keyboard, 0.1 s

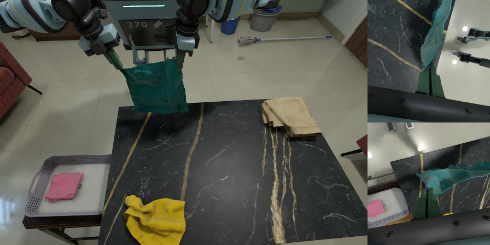R -220 424 546, 32 95 2, 94 -32 7, 2. L -11 429 558, -17 98 -2, -9 1 100, 2. Base. Camera 1471, 1 81 58, 100 -1 0

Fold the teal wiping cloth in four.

R> f1 w7 x1 L> f1 w8 x2
